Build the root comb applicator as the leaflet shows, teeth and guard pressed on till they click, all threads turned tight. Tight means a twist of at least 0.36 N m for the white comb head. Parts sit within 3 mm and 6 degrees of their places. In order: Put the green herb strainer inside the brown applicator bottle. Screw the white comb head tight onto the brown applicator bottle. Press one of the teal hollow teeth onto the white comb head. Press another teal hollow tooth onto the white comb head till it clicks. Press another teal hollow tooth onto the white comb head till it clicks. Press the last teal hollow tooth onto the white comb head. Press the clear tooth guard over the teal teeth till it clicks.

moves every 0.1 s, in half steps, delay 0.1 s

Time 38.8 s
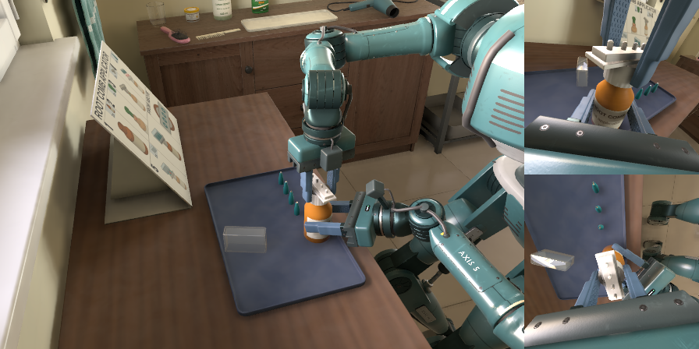C537 R525633410500600500592500540041e534590485 L521646414411524538540501592052e598636323

R500502502500524500519
hold
hold
hold
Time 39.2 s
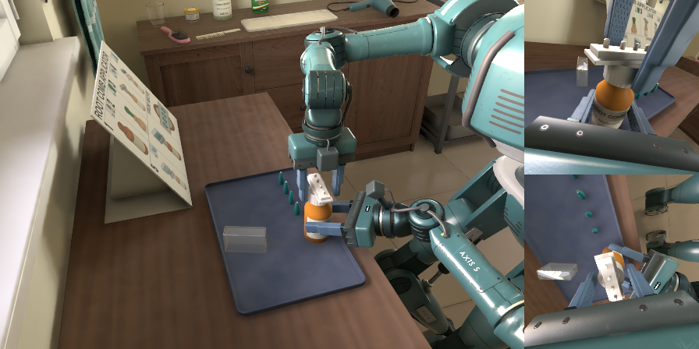C537 R525634411500600500598500519059e534591485 L521646414411524538540500592052e598636323

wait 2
R500498500
R500486500500494500500
R500470500500486500500
R500460500500474500500
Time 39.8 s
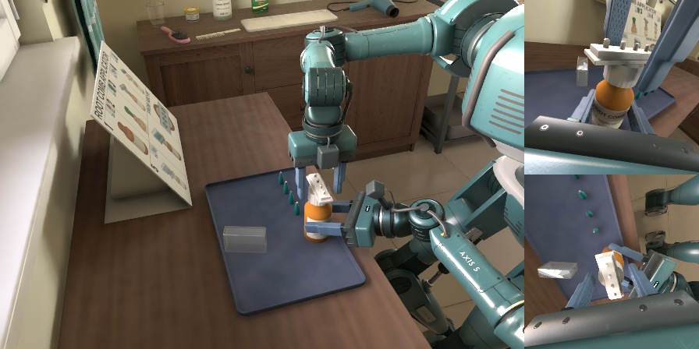C537 R525632411500600500597500522060e534590485 L521646414411524538539500592052e598636323

R500460498500464500500e498462500
R500474498500446500500e498458498
R500490500502430500500
R500500500500416500500
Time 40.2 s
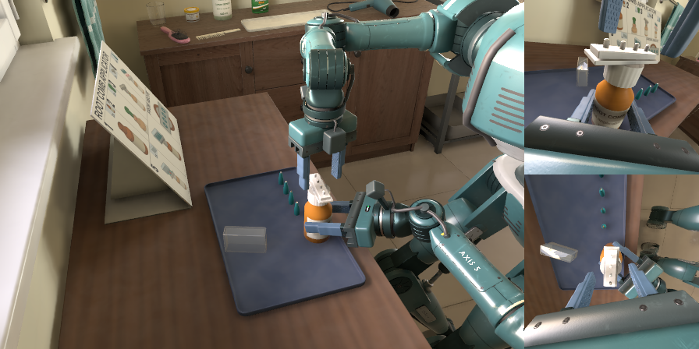C537 R525625411500600500585500552060e533583485 L521646414411524538539500592052e598636323

R500502500500406500500
R500500500500402502500
R500500500500400502500
R498500500500402500500
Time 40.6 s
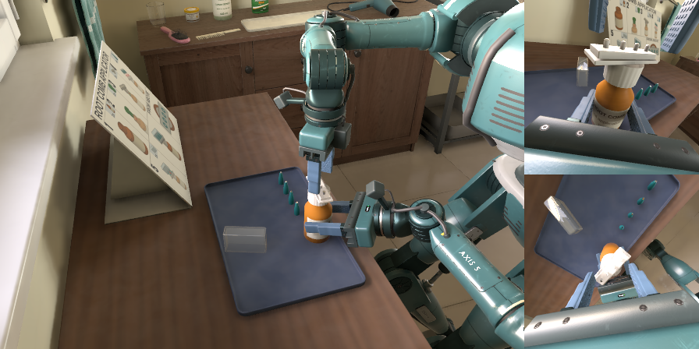C537 R525625411500600500533500594060e533582485 L521646414411524538539500592052e598636323

R498502500500402500500
R500500500500402500500
R500500500500400500500
R498500500500402502500
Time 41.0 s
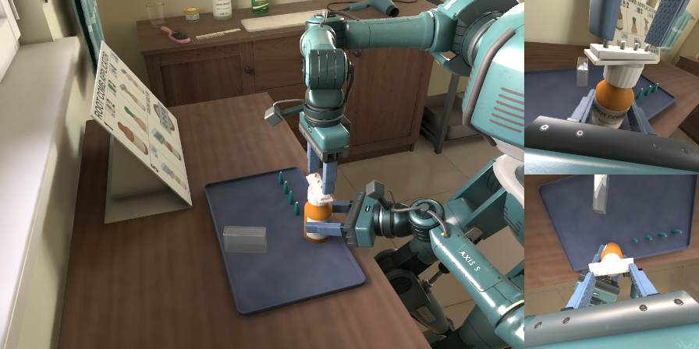C537 R525625411500600500463500593060e533582485 L521646414411524538539500592052e598636323

R500500500500400502500
R500500500500402500500
R500500500500402500500
R500500500500410500500
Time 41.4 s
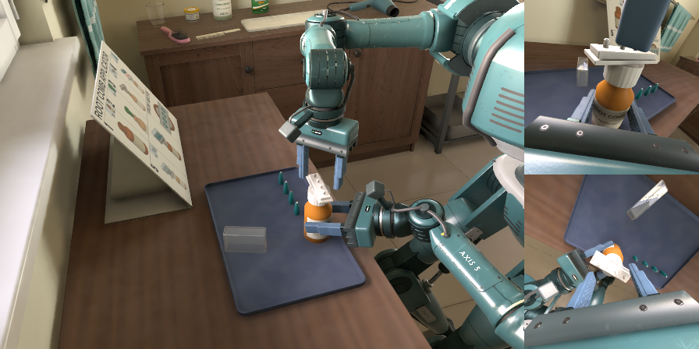C537 R525625411500600500411500545060e533582485 L521646414411524538539500592052e598636323

R500504500500420500500
R498522500500436500500
R498542500500454500490
R500544500500470500500
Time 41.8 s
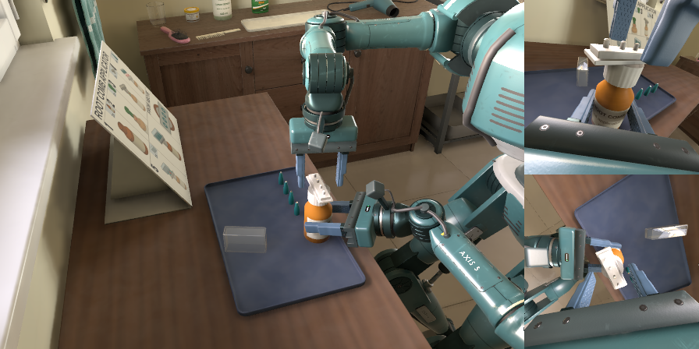C537 R525628411500600500400500493059e533582485 L521646414411524538539500592052e598636323

R500534500500480500500
R500516500
R500506500500496500500
hold
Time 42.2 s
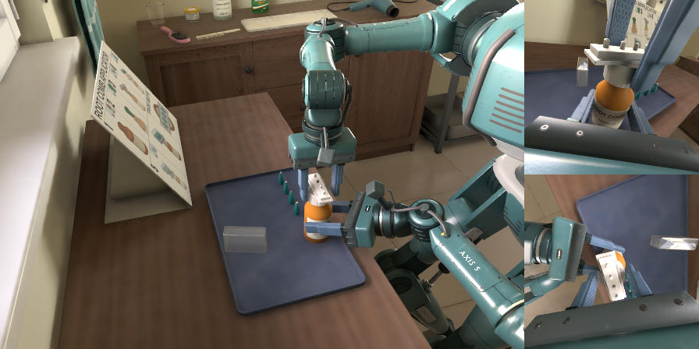C537 R525633411500600500402500481050e533586486 L521646414411524538539500592052e598636323

R500500500500500500460
R500500500500502500460
R500500500500500500460
R502500500500500500460
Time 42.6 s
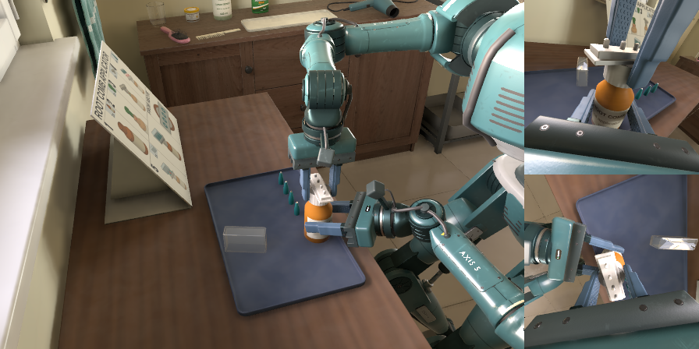C537 R525634411500600500402500481041e533586486 L521646414411524538539500592052e598636323

R502500500500500500490
R502500500500500500490
R502500500500500500490
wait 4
R500500500500524498500
R500500500500550498500
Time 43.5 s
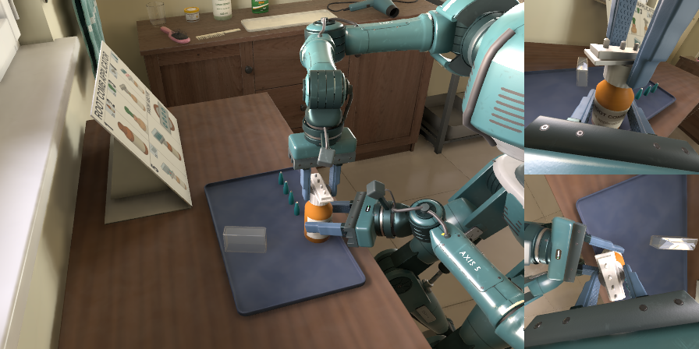C537 R525634411500600500402500481041e533586486 L521646414411523538539500592052e598636323

R502500500500576500500
R502500500500594500500
R502500500500602498500
R500500500500604498500
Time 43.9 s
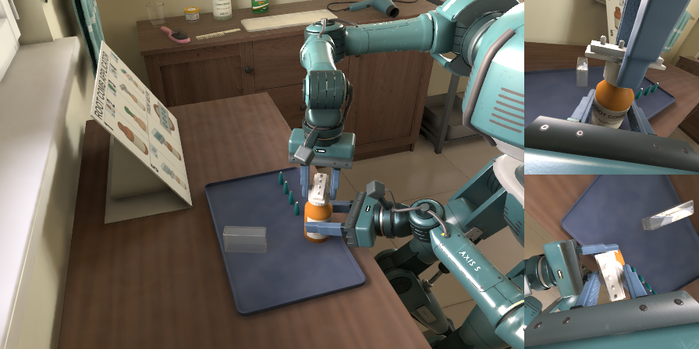C537 R525634411500600500405500531041e533586486 L521646414411523538540500592052e598636323

R500500500500604498500
R502500500500606498500
R502500500500606500500
R502500500500606498500
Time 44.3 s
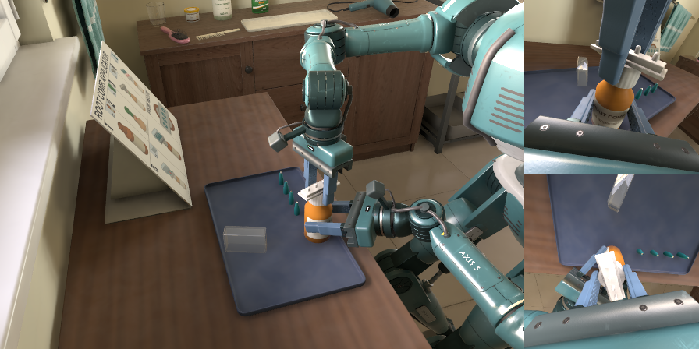C537 R525634411500600500444500583041e533587486 L521646414411524538540500592052e598636323

R500500500498604498500
R500500500498604498500
R500500500500604498500
R500500500500606498500
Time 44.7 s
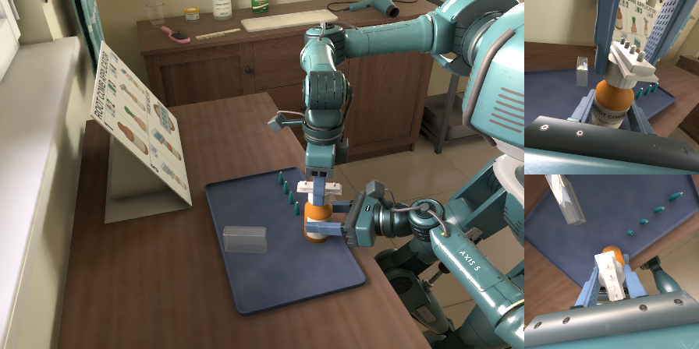C537 R525634411500600500517500599041e533588485 L521646414411524538540500592052e598636323

R502498500498606500500
R502498500498602500500e502516502
R500498500498588498500
R500498500500568498500
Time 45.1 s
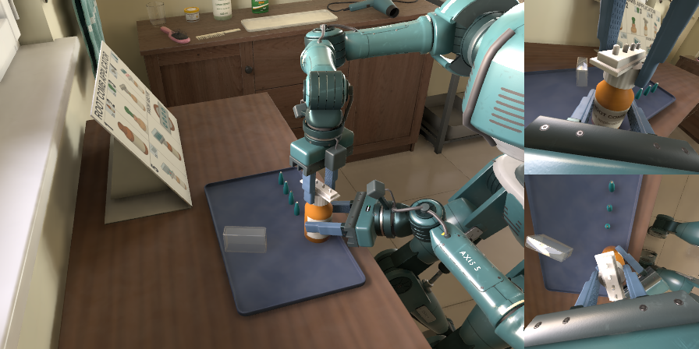C537 R525634411500600500585500552041e534590485 L521646414411523538540501592052e598636323

R500498500500542500500
R500498500500520500519
R500498500498508500500
hold
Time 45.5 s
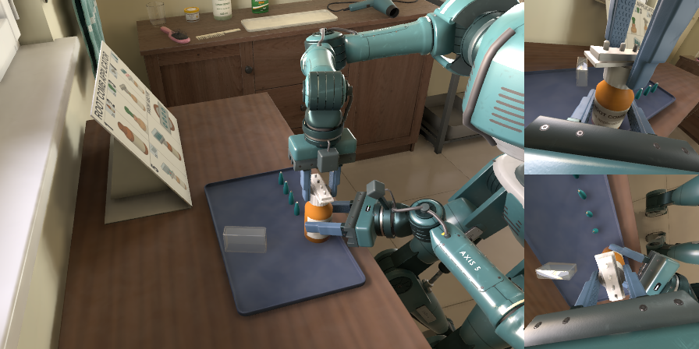C537 R525634411500600500598500520041e534591485 L521646414411524539540500592052e598635323

R500500500500500500500
hold
hold
hold
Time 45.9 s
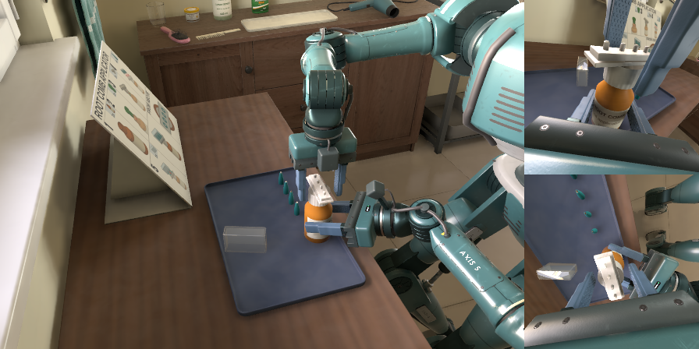C537 R525633411500600500598500519060e534591485 L521646414411524538539500592052e598635323

hold
R500498500500498500500
R500486500500494500500
R500470500500486500500
R500460500500476500500e496462498
R500460500500464500500e496452500
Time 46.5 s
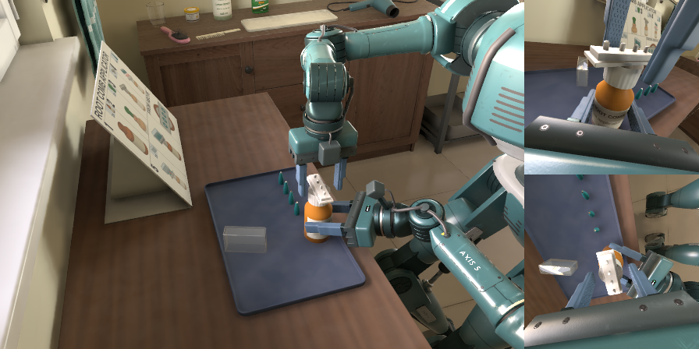C537 R525629411500600500596500526060e534589485 L521646414411524538539500592052e598635323

R498474500500442500500e498464500
R498490500500422500500e500486498
R498500500500406500500
R500500500500396500500
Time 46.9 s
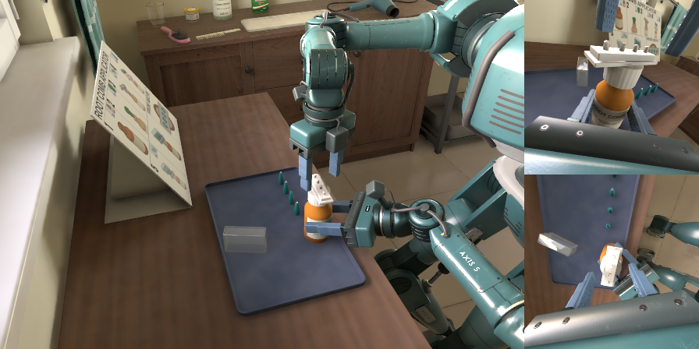C537 R525625411500600500580500560060e533583485 L521646414411524538539500592052e598636323

R500502500500392500500
R500500500500392500500
R498500500500392500500
R498500500500390502500
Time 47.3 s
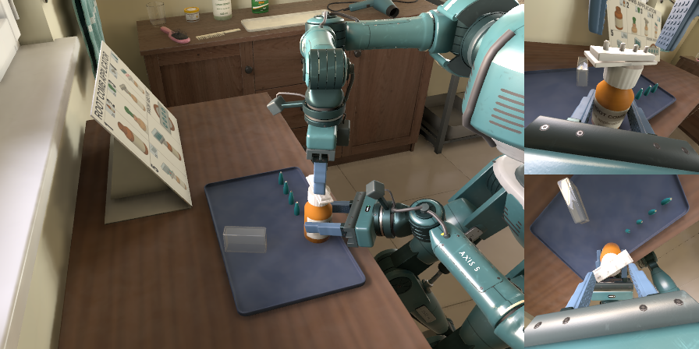C537 R525625411500600500506500600060e533582485 L521646414411524538539500592052e598636323

R500502500500390502500
R500500500500390500500
R500500500500392500500
R500500498500392500500
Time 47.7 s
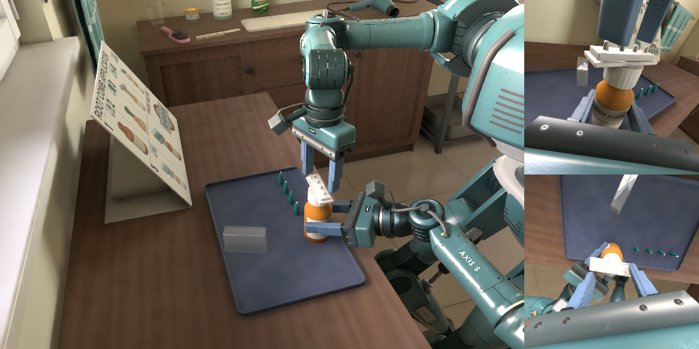C537 R525625411500600500440500580060e533582485 L521646414411524538539500592052e598636323

R500500500500392500500
R500500500500392500500
R498500500500400502500
R498504500500410500500
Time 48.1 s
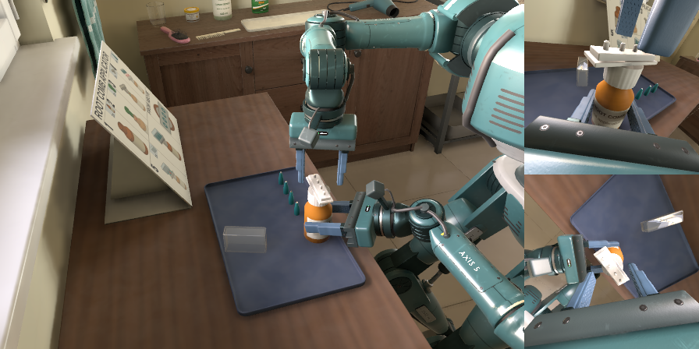C537 R525625411500600500401500514060e533582485 L521646414411524538539500592052e598636323

R500524500500430500500
R500544500500452500490
R500546500500470500500
R500534500500480500500
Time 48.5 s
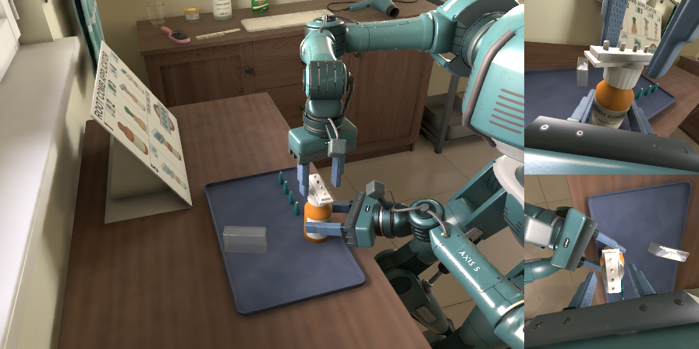C537 R525629411500600500407500463056e533584485 L521646414411524538539500592052e598636323

R500518500
hold
hold
R500500500500500500460
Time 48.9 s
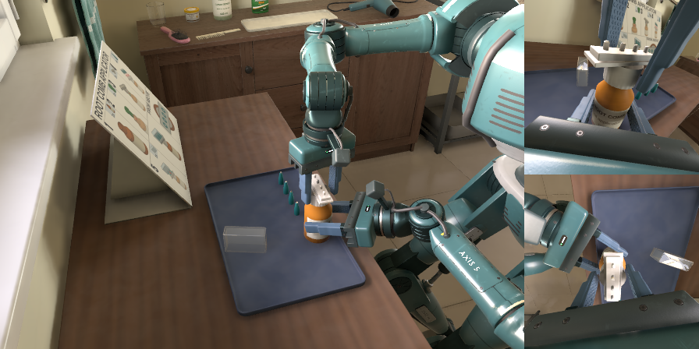C537 R525634411500600500411500454050e533586486 L521646414411524538539500592052e598636323

R500500500500500500460
R498500500500500500460
R500500500500500500490
R500500500500500500490
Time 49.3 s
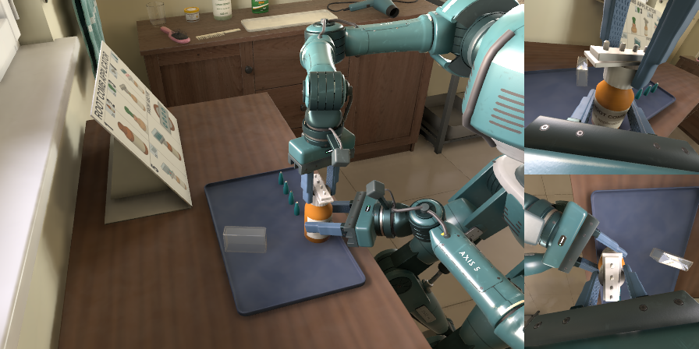C537 R525634411500600500411500454041e533586486 L521646414411524538540500592052e598636323

R502500500500500500490
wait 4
R500500500500522498500
R500500500500548498500
R500500500500574498500
R502500500500592500500
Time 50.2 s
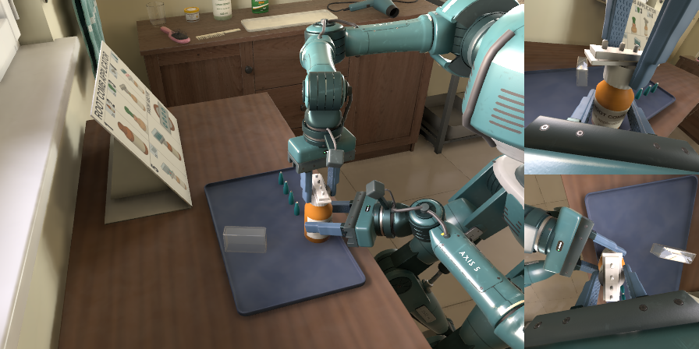C537 R525634411500600500405500469041e533586486 L521646414411524538540500592052e598636323

R502500500500600500500
R502500500500602498500
R500500500498602498500
R502500500498602498500
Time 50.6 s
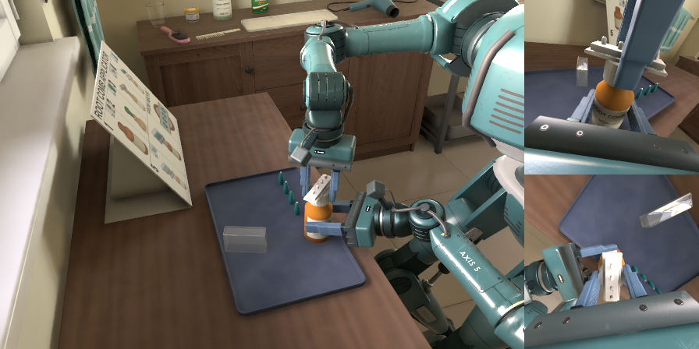C537 R525634411500600500407499538041e533587485 L521646414411524538540500592052e598636323

R502500500498602498500
R502500500500602498500
R502498500498600498500
R502498500498602498500
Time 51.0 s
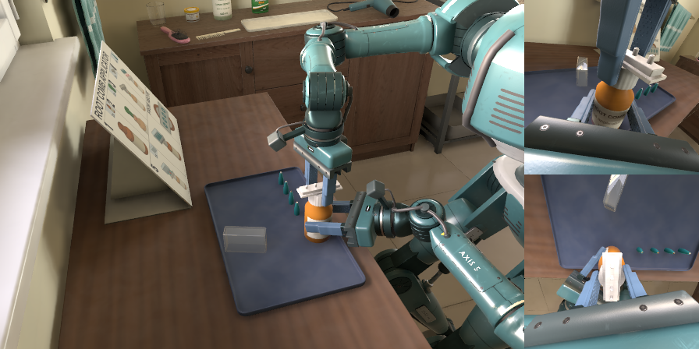C537 R525634411500600500457499590041e533588485 L521646414411524538540500592052e598636323

R502498500498602498500
R502498500500602498500
R502498498500602500500e502512498
R500498498498602500500
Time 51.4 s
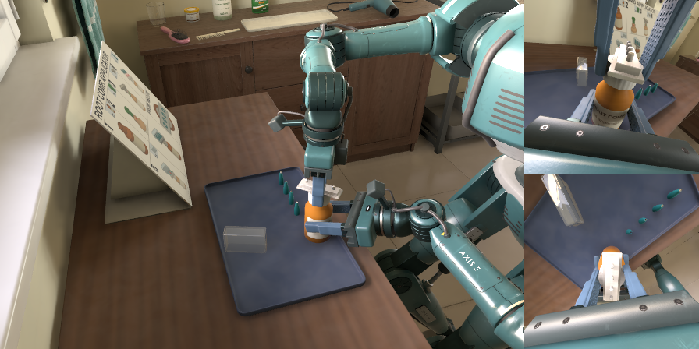C537 R525634411500600500529500596041e533589485 L521646414411524538540501592052e598636323

R500498500498600500500
R500498500498598498500
R500498500498586500500
R500498500500568500500
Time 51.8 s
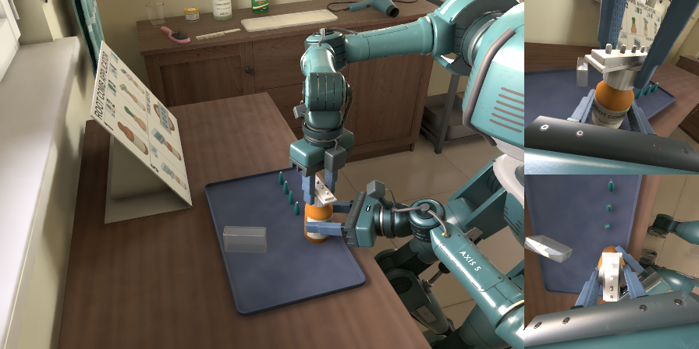C537 R525634411500600500586500552041e534591485 L521646414411524538540501592052e598635323

R500498500500542500500
R500498500500520500519
hold
hold
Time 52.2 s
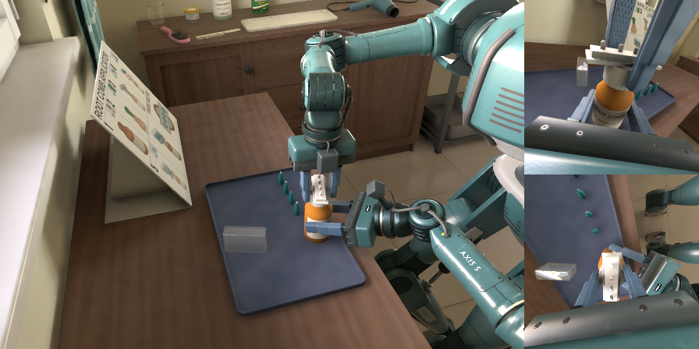C537 R525634411500600500598500520046e534592485 L521646414411524538540500592052e598635323

R500500500
hold
hold
R500498500
R500486500500494500500
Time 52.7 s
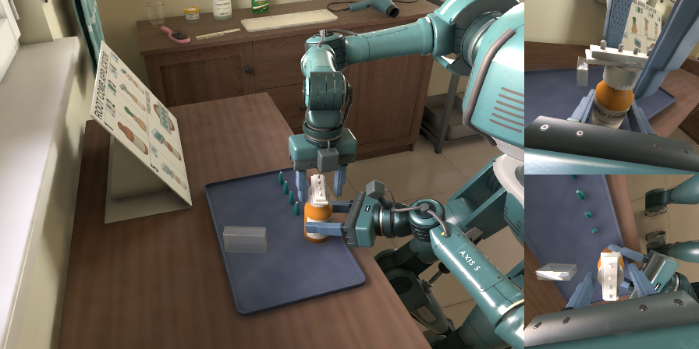C537 R525634411500600500598500519060e534592485 L521646414411524538539500592052e598635323

R500470500498486500500
R500460498498474500500e496466498
R498460500500464500500e496454500
R498474500500444500500e498468502
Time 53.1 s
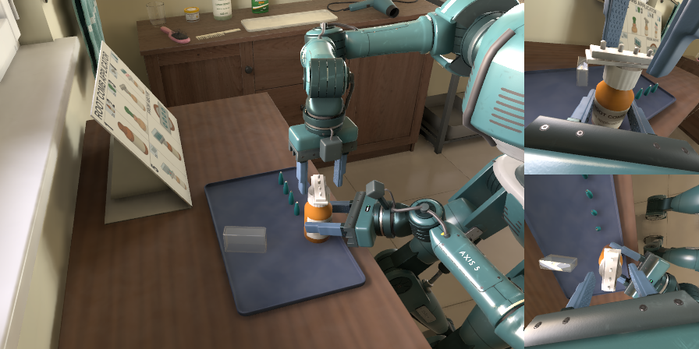C537 R525629411500600500596500530060e533588485 L521646414411524538539500592052e598636323

R498490500500424500500
R500500500500408500500
R500500500500398500500
R500500500500394502500
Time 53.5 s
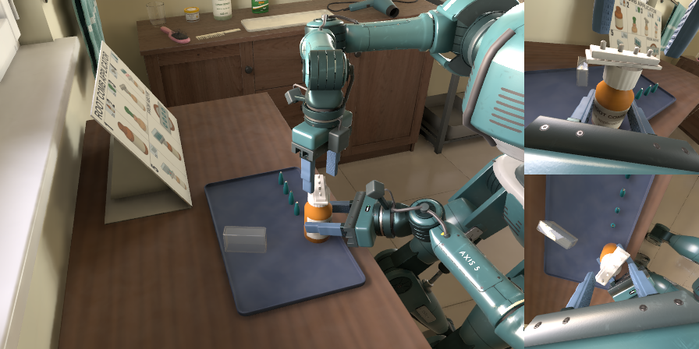C537 R525625411500600500561500579060e533584485 L521646414411524538539500592052e598636323

R498500500500392502500
R500500500500392500500
R500500500500392500500
R500502500500394502500
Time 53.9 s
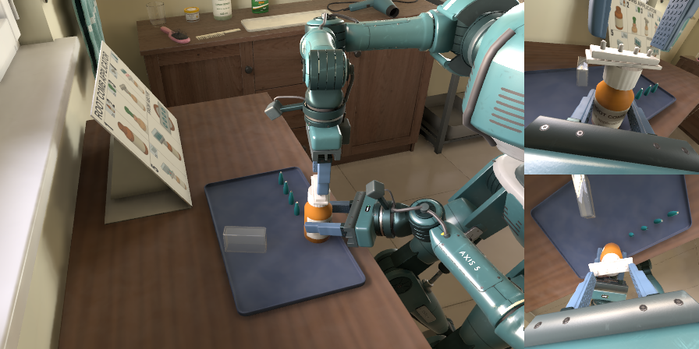C537 R525625411500600500487500599060e533583485 L521646414411524538539500592052e598636323

R500502500500394502500
R498500500500394500500
R498500500500392500500
R500500500500392500500
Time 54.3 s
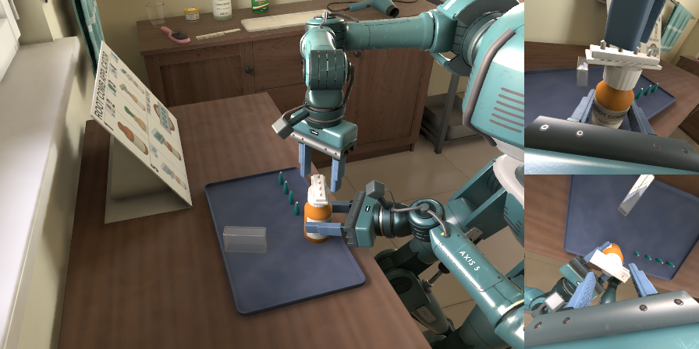C537 R525625411500600500421500562060e533583485 L521646414411524538539500592052e598636323

R500500500500392500500
R500500500500394502500
R500502498500394502500
R500500500500392500500
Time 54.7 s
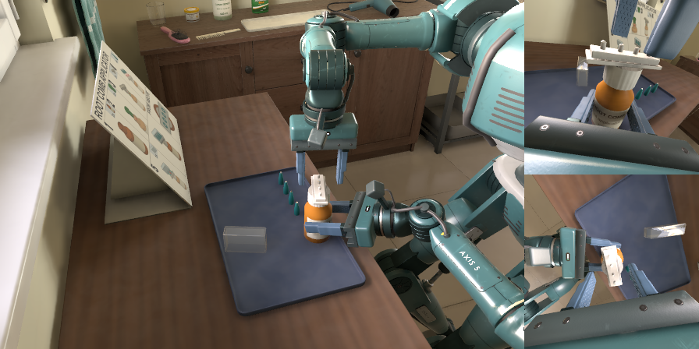C537 R525625411500600500400500498060e533582485 L521646414411524538539500592052e598636323

R500500500500392500500
R498500500500392500500
R498500500500392502500
R500500500500394502500
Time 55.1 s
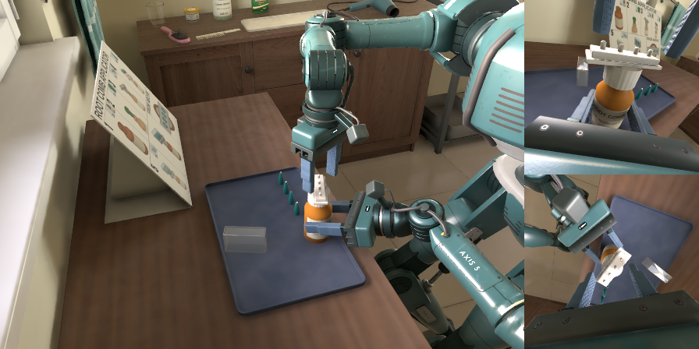C537 R525625411500600500438500421060e533582485 L521646414411524538539500592052e598636323

R500500500500394500500
R500500500502394500500
R500500500500392502500
R500500500500392502500
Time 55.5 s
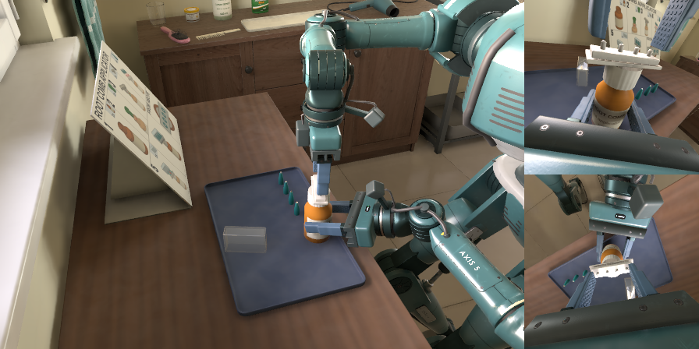C537 R525625411500600500511500401060e533582485 L521646414411524538539500592052e598636323

R498500500500394500500
R498500500502402500500
R500504500500414500500
R500524500500432500500
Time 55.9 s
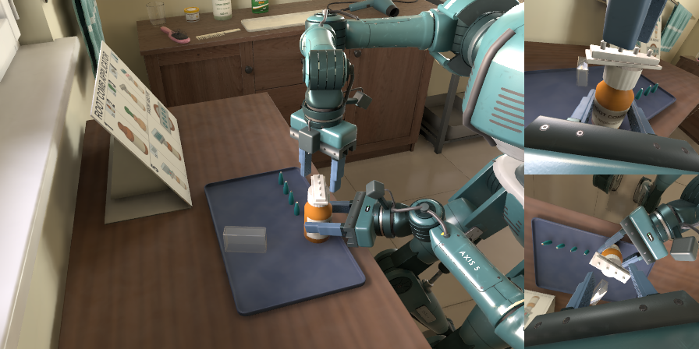C537 R525625411500600500575500434060e533581485 L521646414411524538539500592052e598636323

R500544500500452500491
R500546500500470500500
R500536500500480500500
hold
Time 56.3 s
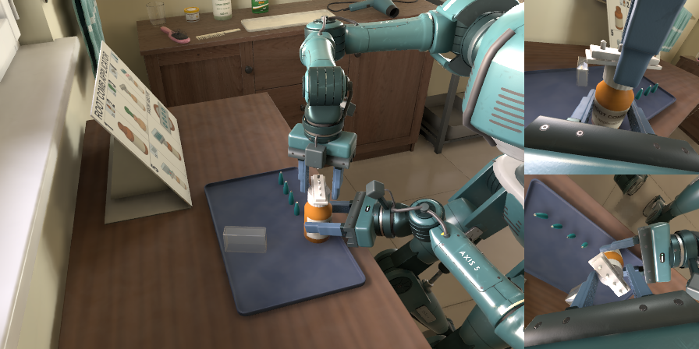C537 R525632411500600500592499460050e533585486 L521646414411524538539500592052e598636323

R500506500500496500500
hold
R500500500500500500460
R500500500500502500460
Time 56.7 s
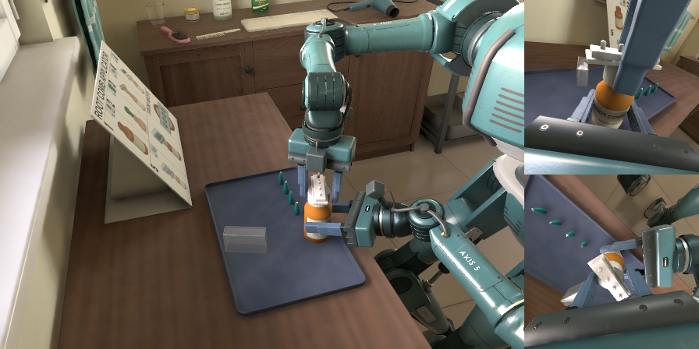C537 R525634411500600500594500465051e533586486 L521646414411524538539500592052e598636323

R500500500500500500460
R502500498500500500490
R500500498500500500490
R500500498500500500490
hold
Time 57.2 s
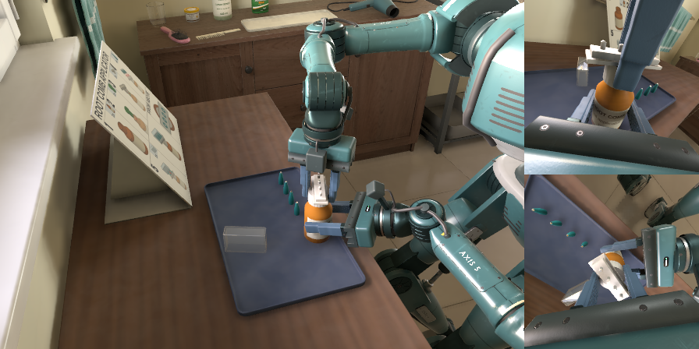C537 R525634411500600500593500464041e533586486 L521646414411524538539500592052e598636323

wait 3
R500502500500524500500
R500502500500550500500
R500502500500578500500
R500500500500596498500
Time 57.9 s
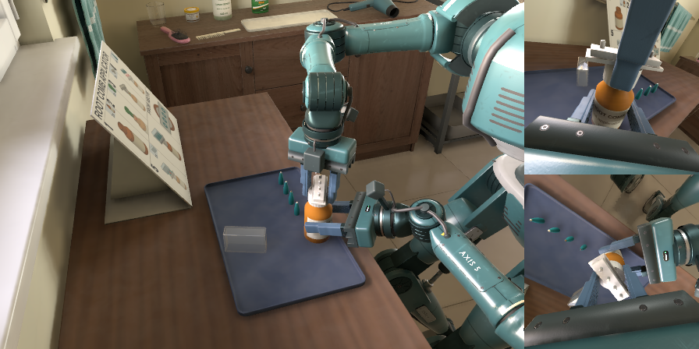C537 R525634411500600500586500449041e533586486 L521646414411524538539500592052e598636323

R500500500500606498500
R500500500500608500500
R500500500500606500500
R500500500500606498500
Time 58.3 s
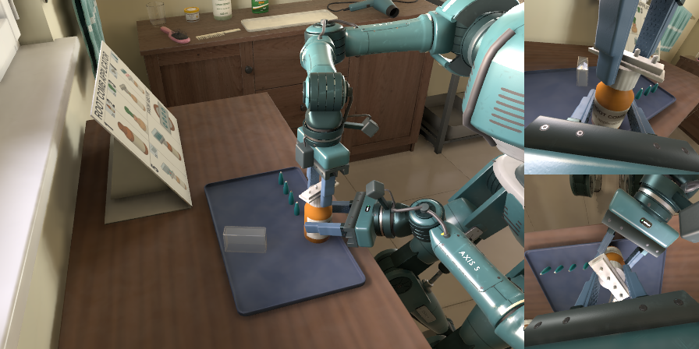C537 R525634411500600500538500408041e533587486 L521646414411524538539500592052e598636323

R500500500500608498500
R500500502500608498500e502514502
R500500502498606498500
R500500502498606498500
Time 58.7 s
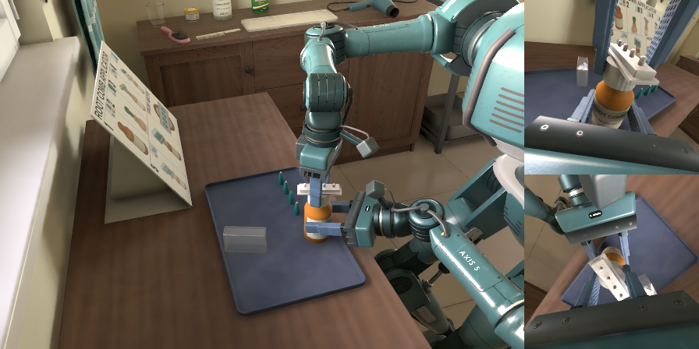C537 R525635410500600500454500411041e533588485 L521646414411524538540500592052e598635323

R500500500500608498500
R500500500500608498500
R500500502500608500500
R502500502498608500500
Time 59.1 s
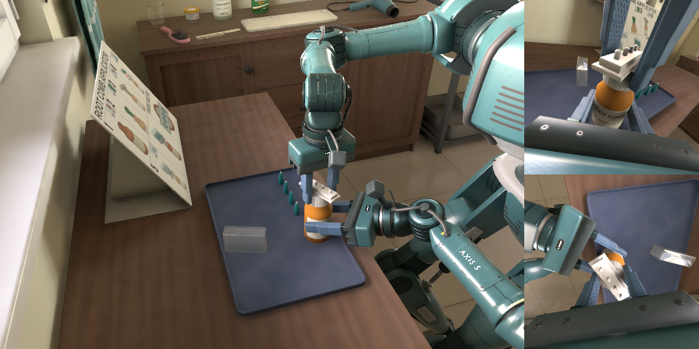C537 R525635410500600500405500469041e534590485 L521646414411524538540500592052e598635323

R502500502498608498500
R500500500500604498500
R500500500500590498500
R502498500500572500500
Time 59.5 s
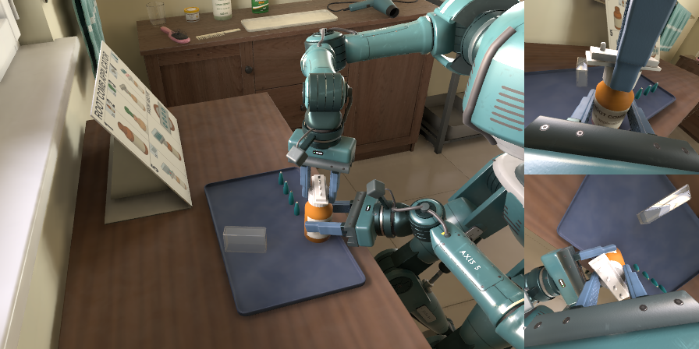C537 R525635411500600500407500537041e534591485 L521646415411524538540501592052e598635323

R502498500498554500500
R502498500498538500500e498494504
R502498500498524500500
R500498500498516500500e498486506
